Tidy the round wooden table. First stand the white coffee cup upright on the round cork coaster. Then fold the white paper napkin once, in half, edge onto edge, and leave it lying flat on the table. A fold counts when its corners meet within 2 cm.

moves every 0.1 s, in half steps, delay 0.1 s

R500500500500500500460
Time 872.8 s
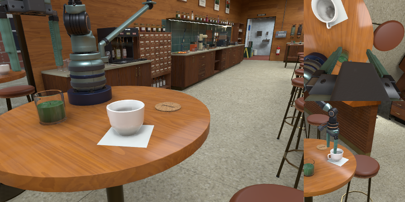C518 R441512359500600499442500419080

R510506501500504500460
R528518503500508500460
R551532504500514500467
R572544507500522500500
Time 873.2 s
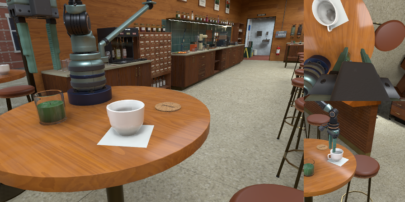C518 R447516360500600500437500423036

R584550507500526500500
R587552507500526500500
R588554509500526500500
R585552508500526500500
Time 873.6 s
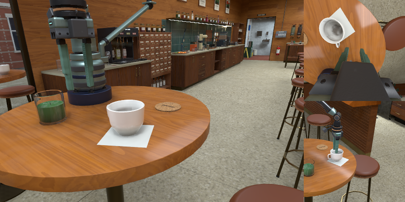C518 R466528362500600500423500437036

R568542505500522500500
R548528504500514500500
R527516501500508500500
R510506501
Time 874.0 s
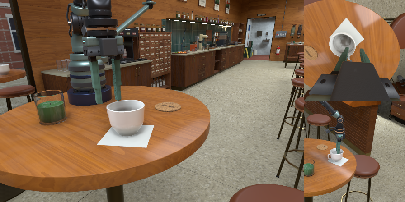C518 R477535363500600501416500446036

hold
hold
R499502498
R496514501500504500500
R493530500500506500500
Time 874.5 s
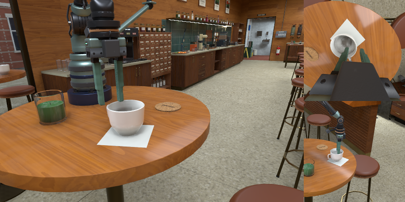C518 R477535363500600500415500447036

R494542502500504500500
R497546502
R498538501
R500526500
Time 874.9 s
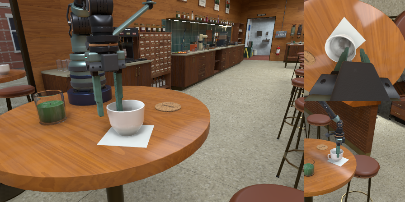C518 R476544363500600501414500449036

R500512500
R500504500
hold
hold
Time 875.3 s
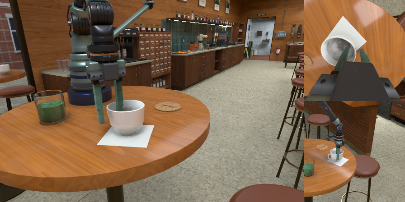C518 R476547363500600500414500449036

R500500500500502500464
hold
hold
hold
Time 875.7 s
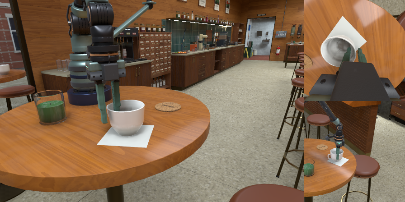C518 R476547363500600500414500450005

hold
R500504500
hold
hold
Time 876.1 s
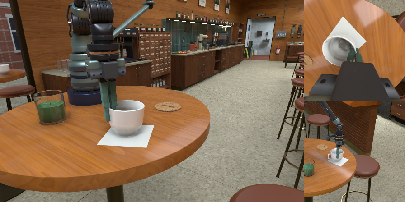C518 R476546363500600500414500450004

hold
R498490501
R498476501
R502468499
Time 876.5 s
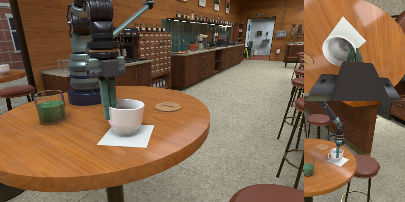C518 R476543363500600500414500450003

R502466499
R500478500
hold
hold
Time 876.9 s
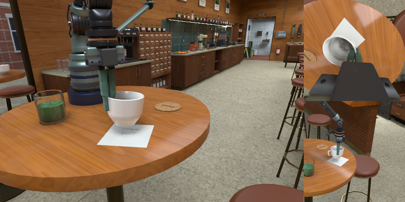C518 R476539363500600500414500450003

hold
R513500516500494500500
R528498534500490500500
R544498552500486500500
R556498569500480500500
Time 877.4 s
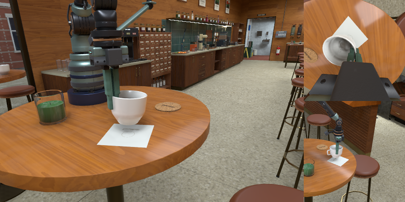C518 R479539367500600500416500446003

R562498579500478500500
R564498582500478500500
R566498584500476500500
R566498581500476500500
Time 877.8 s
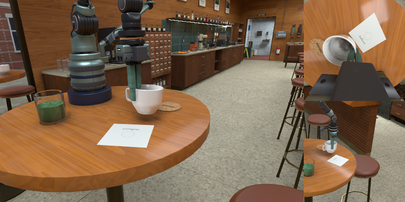C518 R492539384500600500425500434003

R566498581500478500500
R562502579500478500500
R548514562500482500500
R534526540500488500500
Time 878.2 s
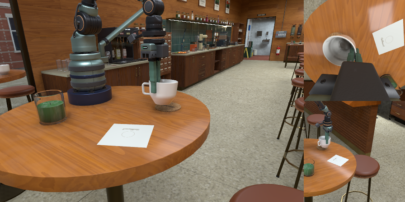C518 R506539402500600500438500422003

R518530519
R506524506
R500512500
hold
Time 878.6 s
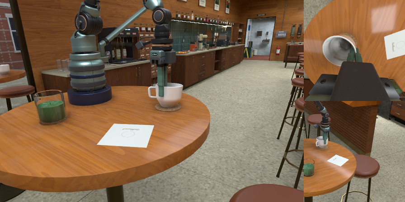C518 R510544407500600500442500418003

hold
R498510501500500500533
hold
hold
R500506500
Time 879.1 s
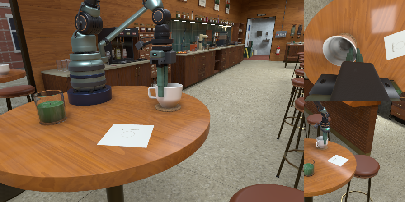C518 R510546407500600500443500418036

hold
hold
hold
hold
R500482500500500500540
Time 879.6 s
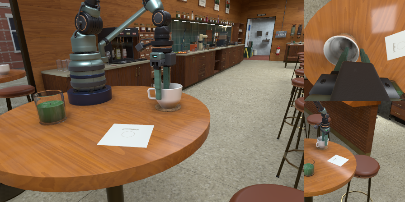C518 R510546407500600500442500418036

R499460498500500500540
R497442492500498500540
R492434481501496502536
R476456453501488502500
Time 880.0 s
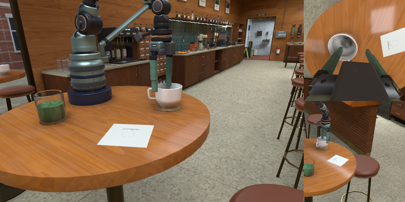C518 R510534405500600500444500417080

R457484425501480502500
R451502412501476502500
R451512412503476501500
R453524411503476501500
